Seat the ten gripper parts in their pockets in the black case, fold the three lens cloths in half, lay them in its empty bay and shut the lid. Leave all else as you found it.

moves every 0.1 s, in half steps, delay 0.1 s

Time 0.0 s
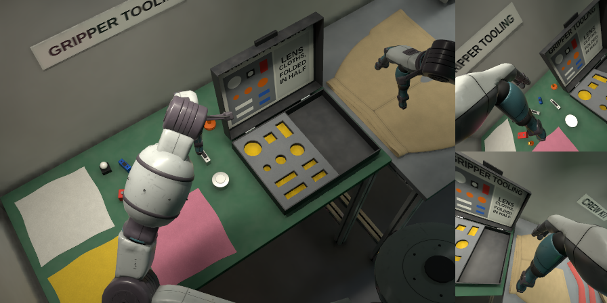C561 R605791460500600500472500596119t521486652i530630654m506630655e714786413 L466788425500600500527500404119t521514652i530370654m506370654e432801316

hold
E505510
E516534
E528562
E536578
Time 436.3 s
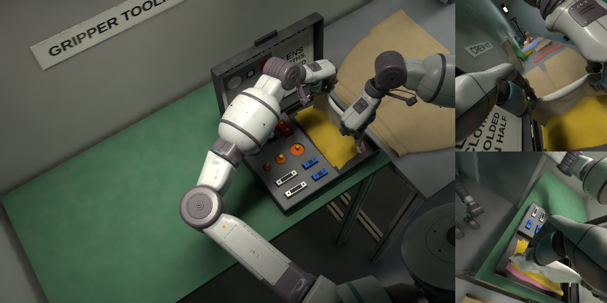C561 R589838451514598510416517448000t520549654i530564655m506562655e708796437 L566830487522597514421526444000t521449651i531433654m506435652e474812375

R518490513 L517488511
R521492515 L521492515
R521492515 L522492514
R518496513 L521496512
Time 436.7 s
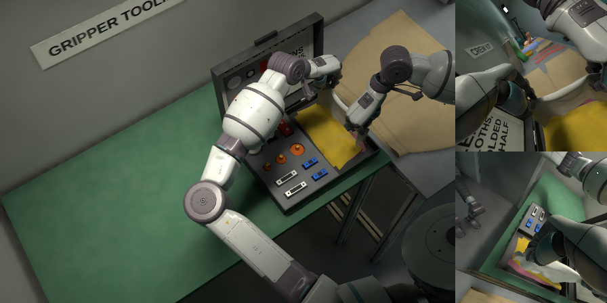C561 R593837453514599510416517448000t520549654i530564655m506562655e711796436 L570828490522597514421526444000t521449651i531433654m506435652e477811378

R515500510 L518500513e512492513
R514502509 L518502513
R515502510e512498495 L518500513
R515502510e510494495 L518500513
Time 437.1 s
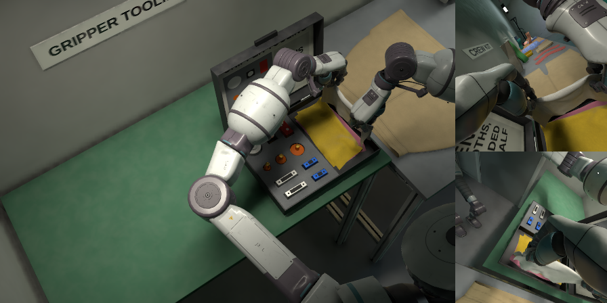C561 R596837455514599510416517448000t520549654i530564655m506562655e713797436 L574829493521597514421526444000t521449651i531433654m506435652e480810381

R514502509 L517502511
R509506505 L512506507
R503512503 L506514502
R502516501 L500516500
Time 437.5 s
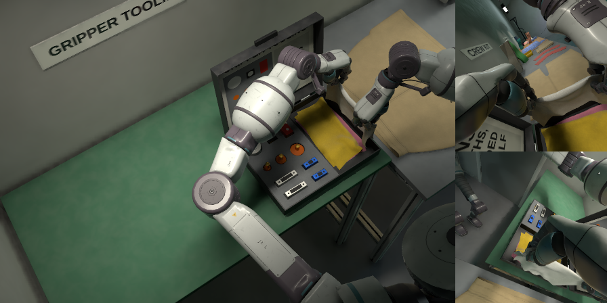C561 R598839457514599510416517448000t520549654i530564655m506562655e715797435 L576830494522597514421526444000t521449651i531433654m506435652e481811383

R500516500 L500516500
R500514500 L500514500
R500512500 L500512500
R500508500 L500508500
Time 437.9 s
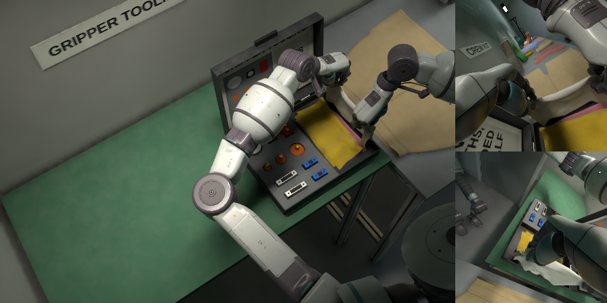C561 R598841457514598510416517448000t520549654i530564655m506562655e715799435 L576833494521597514421526444000t521449651i531433654m506435652e481812383

R500504500 L500504500
hold
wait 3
R494500495 L495502496
R488502493 L488502493
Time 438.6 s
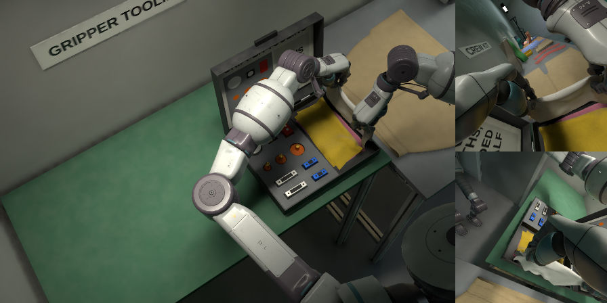C561 R597842456514599510416517448000t520549654i530564655m506562655e715799435 L576834494521597514421526444000t521449651i531433654m506435652e481813383

R483502489 L485502490
R483502489 L484502491
R483502489 L485502490
R485504490 L486502491
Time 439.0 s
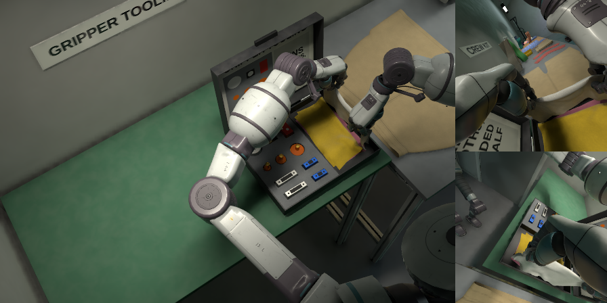C561 R594842454514598510416517448000t520549654i530564655m506562655e713799436 L573834492522597514422526444000t521449651i531433654m506435652e478814380

R490508494e493496502 L491508492e489498488
R494514498 L495514496
R497516497 L496516499
R497518497 L496518499
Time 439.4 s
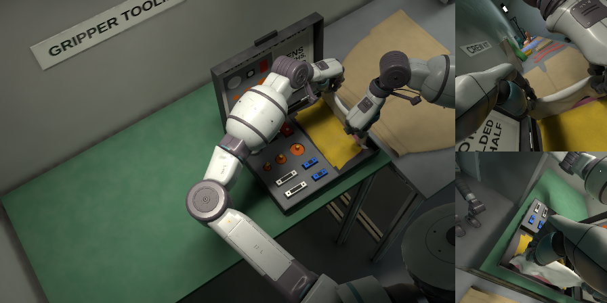C561 R593845453514598510416517448000t520549654i530564655m506562655e712799437 L571836491521597514421526444000t521449651i531433654m506435652e477814379

R497518497 L496516499
R497516497 L497516497
R498510499
hold
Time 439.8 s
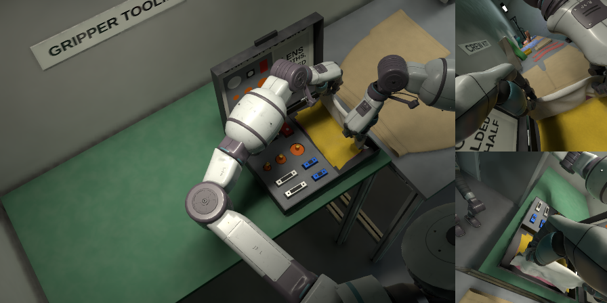C561 R592848453514598510416517448000t520549654i530564655m506562655e711801437 L571839491522597514422526444000t521449651i531433654m506435652e476816378

L500500500
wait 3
R498500499 L498500499
R495500496 L495502496
R493502496 L491504495
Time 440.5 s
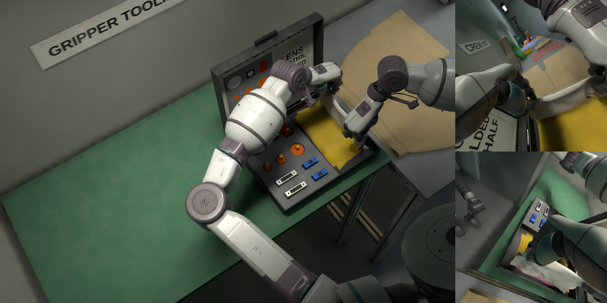C561 R592848452514599510416517448000t520549654i530564655m506562655e711801437 L570840490521597514422526444000t521449651i531433654m506435652e476816377

R491502495 L490504494
R491504495 L491504492
R492504494 L492504494
R494502495 L491504495
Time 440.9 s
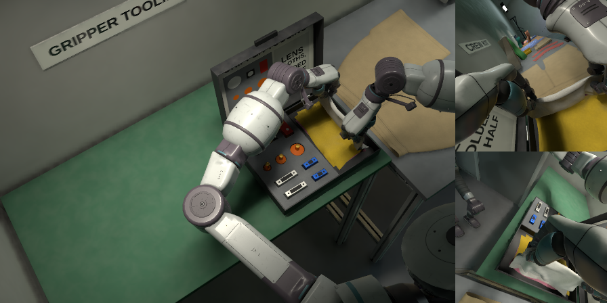C561 R590849451514598510416517448000t520549654i530564655m506562655e710801437 L568840489522597514422526444000t521449651i531433654m506435652e475817376

R494502495 L490502494
R493502496 L490504494
R491504495 L490504494
R491502495e493494502 L491504495
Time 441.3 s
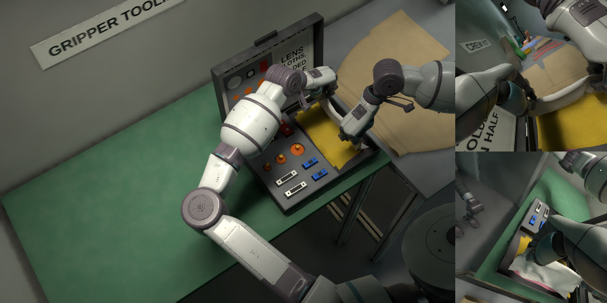C561 R588849450514598510416517448000t520549654i530564655m506562655e709801438 L566841488521597514422526444000t521449651i531433654m506435652e473818374

R494504495e497492500 L492504494
R495502496e500498500 L492506494
R495504496e496504502 L494508495499500502500
R494506498e496502502 L494510495
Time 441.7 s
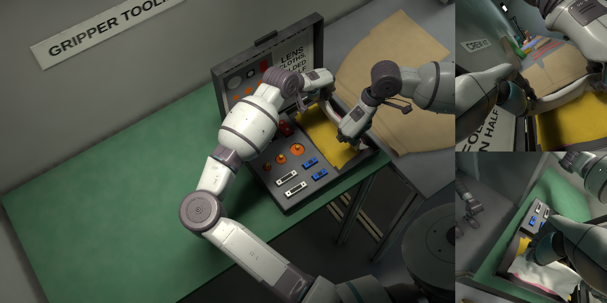C561 R587850449514598510416517448000t520549654i530564655m506562655e708801438 L565843486521597514421525444000t521449651i531433654m506435652e472818373

R494506498 L493508496499500502500
R495504496 L491508495499500502500
R495504496 L493508496
R497504497 L494508495499500502500
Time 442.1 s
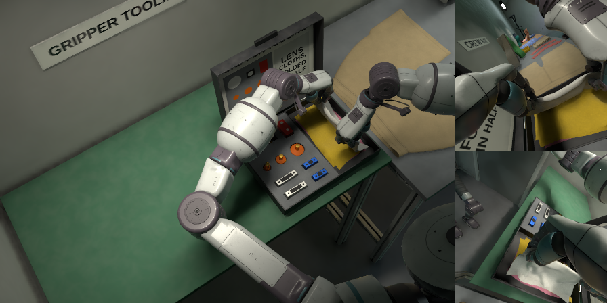C561 R586851449514598510416517448000t520549654i530564655m506562655e707801438 L563844485520597513421524443000t521449651i531433654m506435652e471819372

R497504497 L494508495
R495504496 L493508496499500502500
R495506496 L493508496
R495506496 L493508496499500502500
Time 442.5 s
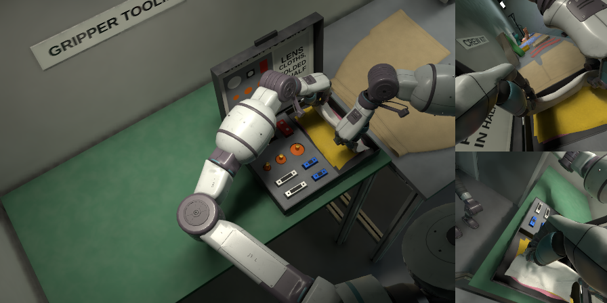C561 R585852448514598510416517448000t520549654i530564655m506562655e707801439 L562846485519597513421523443000t521449651i531433654m506435652e471819371

R495506496 L494508495
R494504498 L494508495499500502500
R494504498 L494508495e495494496
R495504496 L493508496499500502500
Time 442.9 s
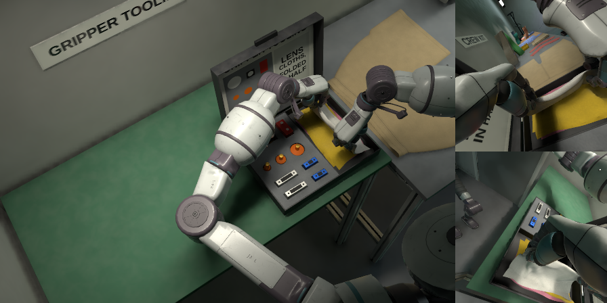C561 R584853447514598510416517448000t520549654i530564655m506562655e706802439 L560848483518598512421522443000t521449651i531433654m506435652e470819370

R495506496 L493508496
R495504496 L494508495499500502500
R497506497 L494510495
R497506497 L494510498500500503500
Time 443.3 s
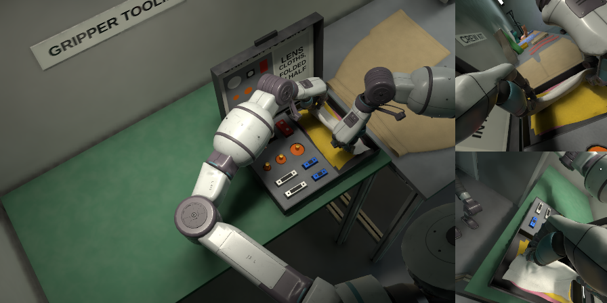C561 R583854447514598510416517448000t520549654i530564655m506562655e705803439 L559850482517598511421520443000t521449651i531433654m506435652e469819369

R497506497 L494510498
R496504499 L495508496499500502500
R496504499 L494510495497500503500
R497504497 L495510496
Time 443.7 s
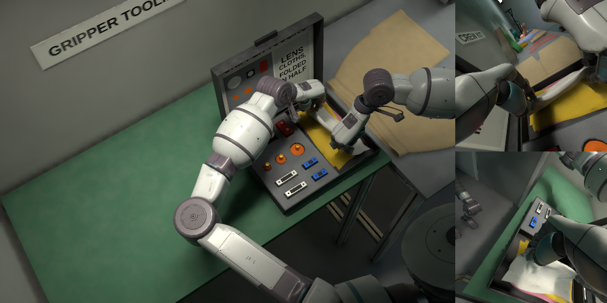C561 R582855446514598510416517448000t520549654i530564655m506562655e704803440 L557851482516598511420519443000t521449651i531433654m506435652e469820368

R497506497 L495510496
R497504497 L495510496499500502500
R497504497 L495508496
R497504497 L495508496499502502500
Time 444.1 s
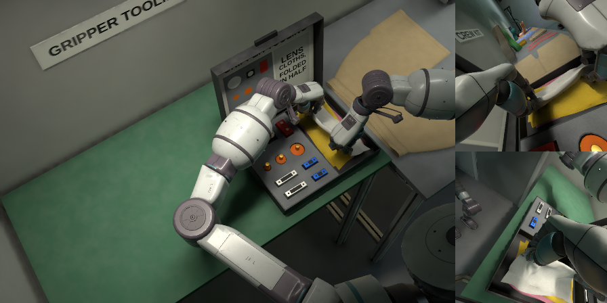C561 R582856446514598510416517448000t520549654i530564655m506562655e704804440 L556854481514598510420517443000t521449651i531433654m506435652e468820368

R497506497 L495510496
R497506497 L494510498499500502500
R497506497 L493510496
R497504497 L493510496499500502500
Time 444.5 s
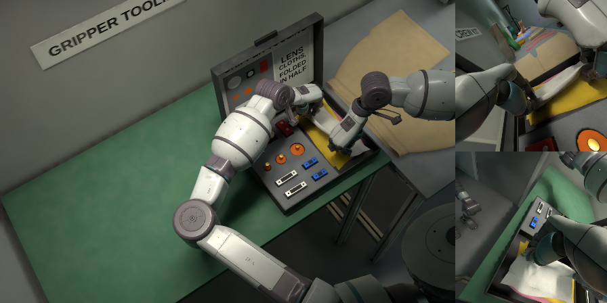C561 R581857445514598510416517448000t520549654i530564655m506562655e704804440 L555855480514599509420516443000t521449651i531433654m506435652e468821367

R497504497e497494500 L495510496499500502500
R497506500 L495510496497500503500
R497506500 L495510496
R497506497 L494510498
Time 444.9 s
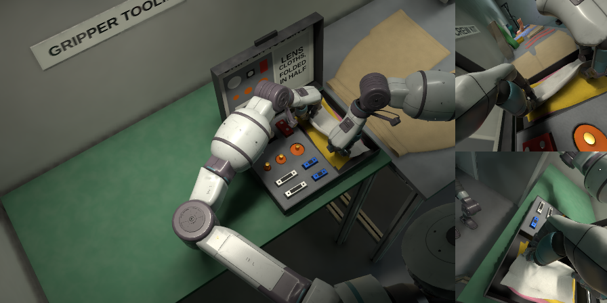C561 R581858445514598510416517448000t520549654i530564655m506562655e703804440 L554858479512599508419514443000t521449651i531433654m506435652e467821366

R497504497 L494508498
hold
L500502500
hold
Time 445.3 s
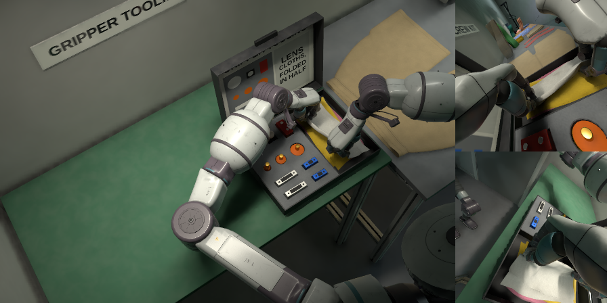C561 R580859445514598510416517448000t520549654i530564655m506562655e703804440 L553859479512599508419514443000t521449651i531433654m506435652e467822366

L500500500499500502500
hold
hold
hold
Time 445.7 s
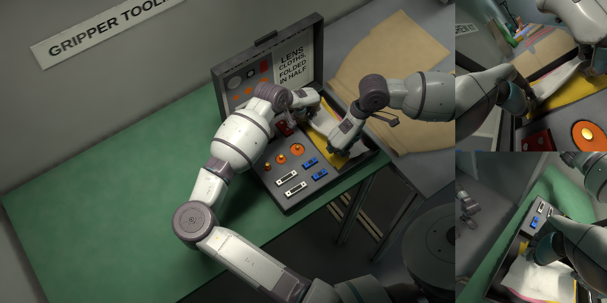C561 R580859445514598510416517448000t520549654i530564655m506562655e703804440 L553859479511599507419514443000t521449651i531433654m506435652e467821366

R503492503500500497500 L506492502501500498500
R506486505501500496500 L510482506
R509482505504500495500 L514476509503500497500e503488505
R510484503505500494500 L514478509
R509482505 L512478507503500497500
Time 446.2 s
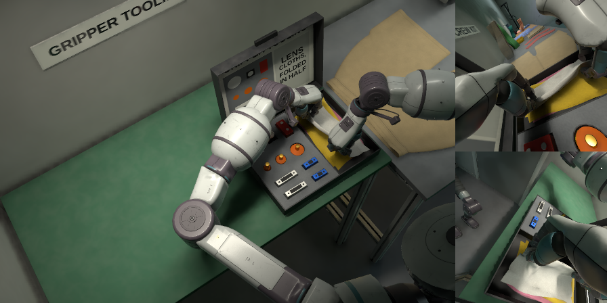C561 R582856446517598512417520449000t520549654i530564655m506562655e703801440 L555855480513599508420516443000t521449651i531433654m506435652e468820368

R508482506502500494500 L512476507503500497500
R512482510504500493500 L515474510503500497500
R515480510505500491500 L521472512503500497500
R518480510506500492500 L522470514504500495500
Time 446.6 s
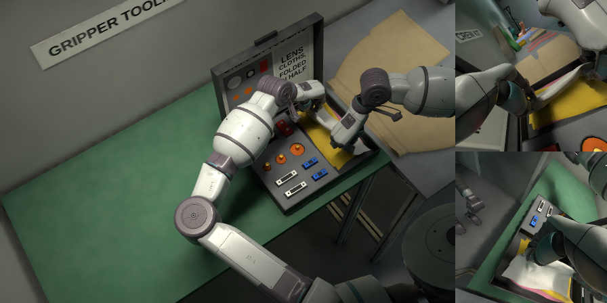C561 R584852448521597514418525449000t520549654i530564655m506562655e702798440 L558850482515598510420518443000t521449651i531433654m506435652e470818370

R517480511506500492500 L521470515
R517480511505500491500e498472496 L520470514501500496500e508494509
R515480510505500491500 L520470514502500494500e511486515
R515484510505500491500 L518474513
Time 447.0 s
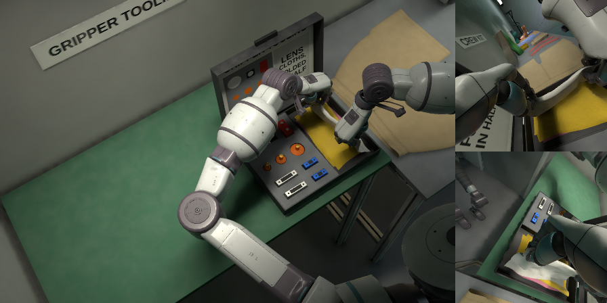C561 R588848450527595518419532450000t520549654i530564655m506562655e702793439 L563844485518598511420521443000t521449651i531433654m506435652e472817373

R514488509505500491500 L519478511503500497500
R514492509505500494500 L519484511503500497500
R514492509505500494500 L518486513
R514492509504502493500 L515484513503500497500
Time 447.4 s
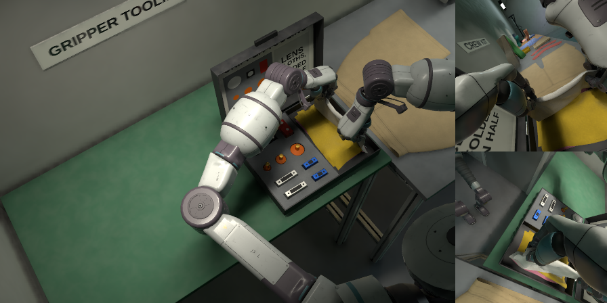C561 R591846452531593521421538452000t520549654i530564655m506562655e702791439 L567839488520597513421524444000t521449651i531433654m506435652e475815376

R511494509504502493500 L515486510
R506502505505500494500 L510496506
R500512500505498494500 L506506502
R497518497504500493500 L500512500
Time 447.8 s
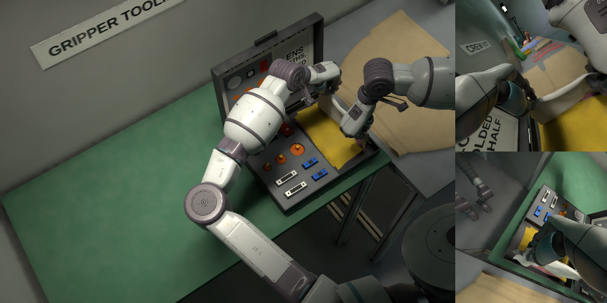C561 R593845453536590524423543453000t520549654i530564655m506562655e701789439 L570837490521597514421526444000t521449651i531433654m506435652e476815377

R496518499504500493500 L498512499
hold
R498502499 L500502500
R501500498
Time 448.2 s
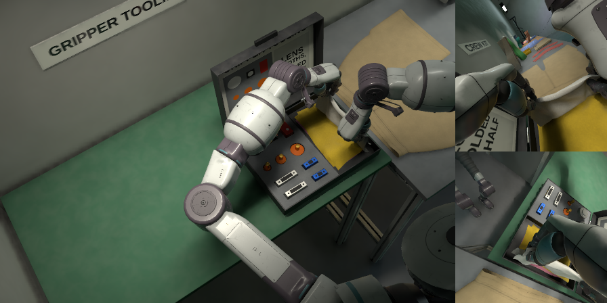C561 R593848453539588526425547454000t520549654i530564655m506562655e699789439 L570839490522597514421526444000t521449651i531433654m506435652e476816377

hold
hold
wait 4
R498500499
R497502497 L497504497
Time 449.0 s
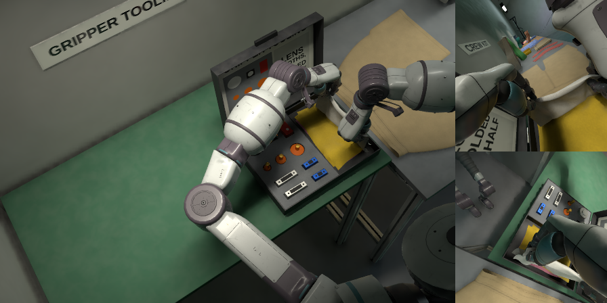C561 R593848453539588526425547454000t520549654i530564655m506562655e699789439 L570839490521597514421526444000t521449651i531433654m506435652e476816377

R497506497501500498500 L495508496
R496506499 L493510496
R494506498501500498500 L493508496
R495506496 L493508496
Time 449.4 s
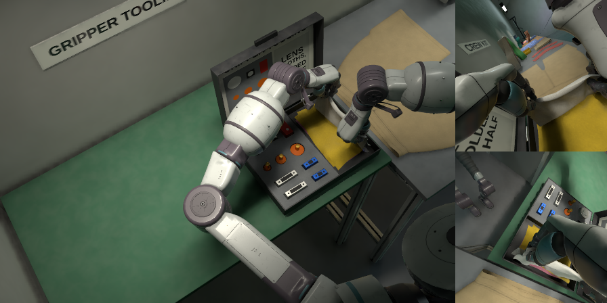C561 R592849453540588526425548454000t520549654i530564655m506562655e698790440 L568841489521597514421526444000t521449651i531433654m506435652e475817376

R495508496501500498500 L494508495
R497506497 L492510494
R497506497501500498500 L491510495
R497506497501500498500 L493510496
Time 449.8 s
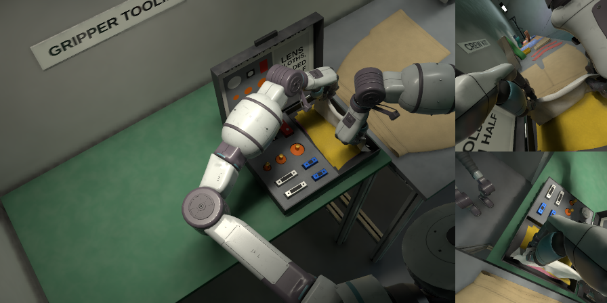C561 R591850452541587527425549455000t520549654i530564655m506562655e697790440 L567843488521597514421526444000t521449651i531433654m506435652e474819374

R495506496501500498500 L494508495
R495506496 L494508495
R497506497501500498500 L493508496e492498491
R496506499e492494501 L495508496
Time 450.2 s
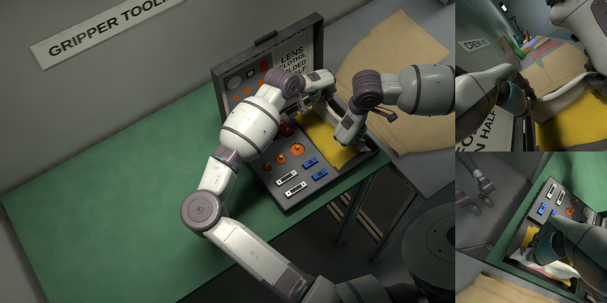C561 R591851451541587528426550455000t520549654i530564655m506562655e696790440 L566844487521597514421526444000t521449651i531433654m506435652e473819373

R496504499 L495508496
R495504496 L495510496
R497506497501500498500 L493510496
R497506497 L493510496
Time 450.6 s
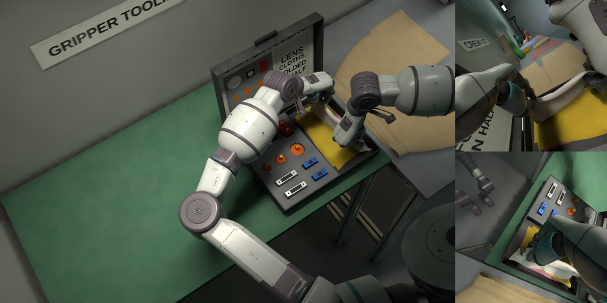C561 R590853451542586528426551455000t520549654i530564655m506562655e695789440 L565847486521597514421526444000t521449651i531433654m506435652e472820372

R496504499 L493510496
R497504497 L494510498
R497504497 L495510496
R497504497501500498500 L495510496
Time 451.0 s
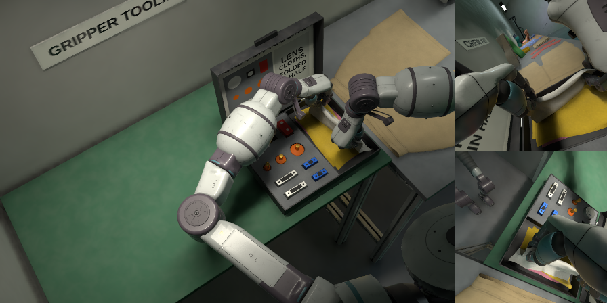C561 R589853451542586528426551456000t520549654i530564655m506562655e694790441 L563848486521597514421526444000t521449651i531433654m506435652e471821371

R496504499 L494510495
R496504499 L493510496
R497506497 L494510498
R497506497501500498500 L495510496
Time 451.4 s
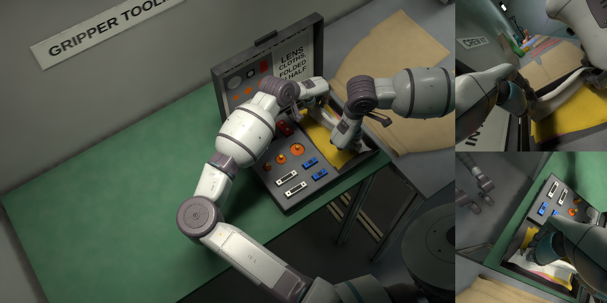C561 R588854450543586529427552456000t520549654i530564655m506562655e693790441 L562850485521597514421526444000t521449651i531433654m506435652e470822370

R497506497 L495510496
R495504496 L493508496
R495504496 L493508496
R497504497 L494510495
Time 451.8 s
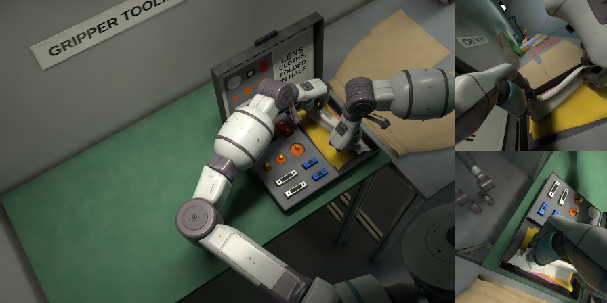C561 R588855450544585529427552456000t520549654i530564655m506562655e692790441 L561852484521597514421526444000t521449651i531433654m506435652e469823368

R498504499500500497500 L495512496
R498504499 L495510496
R496504499 L495510496
R496506499 L495510496
